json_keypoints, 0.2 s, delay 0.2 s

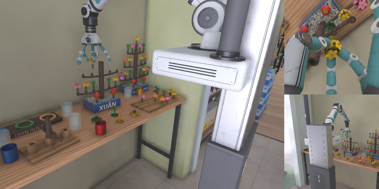R 681 55 303, -1 0 -100, 98 -19 -1, 22, tips 0 -17 143, 90 -30 145, 11 16 144, -13 16 145, -94 -31 143. Base. Camera -183 727 500, 56 -75 -34, -79 -61 5
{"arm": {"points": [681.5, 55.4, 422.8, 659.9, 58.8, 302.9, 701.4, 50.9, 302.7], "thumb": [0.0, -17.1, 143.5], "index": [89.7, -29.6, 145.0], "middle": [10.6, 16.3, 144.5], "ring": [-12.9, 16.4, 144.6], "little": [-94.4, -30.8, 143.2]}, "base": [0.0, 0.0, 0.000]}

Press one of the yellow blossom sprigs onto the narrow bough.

{"arm": {"points": [688.1, 56.5, 412.9, 674.4, 58.9, 292.9, 701.5, 53.8, 292.9], "thumb": [0.0, 7.4, 125.6], "index": [88.7, -28.7, 145.0], "middle": [-1.4, -5.7, 129.5], "ring": [4.1, -3.7, 128.6], "little": [-94.9, -31.0, 143.0]}, "base": [-0.1, 0.2, 0.000]}
